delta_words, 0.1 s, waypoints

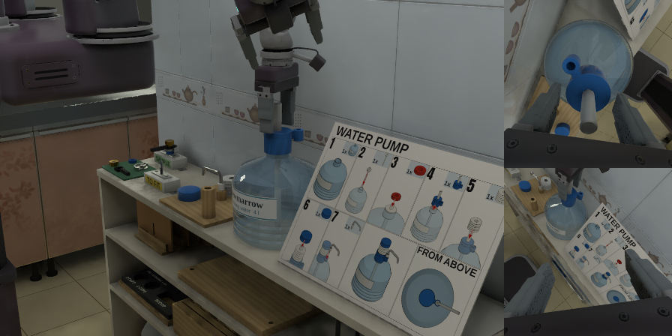R 48 131 1011, 22 73 64, 93 -36 8, 94. L 49 332 1330, 0 100 0, -57 0 -82, 70. Base. Camera 583, 0 31 95, 100 1 0

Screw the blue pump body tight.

R away 1 tipaway 0 L down 26 ccw 27 B500500500
